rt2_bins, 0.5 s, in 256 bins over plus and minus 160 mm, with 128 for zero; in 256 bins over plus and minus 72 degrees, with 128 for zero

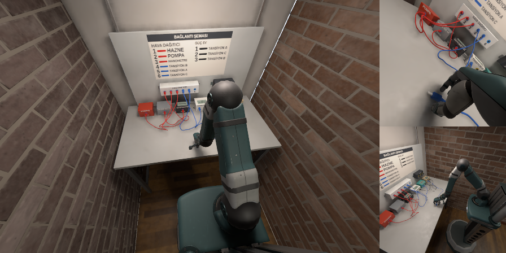R 505 56 20, 0 0 -100, 100 10 0, 20, tips 15 22 124, 16 71 125, 6 44 74. Base. Head -7 50. Camera 17 164 811, 64 -8 -77, -12 -99 0

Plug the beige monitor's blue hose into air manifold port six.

0 128 128 124 128 128 128 201 128 128 128 128 128 128 128 128 128 128 128 128 128 128
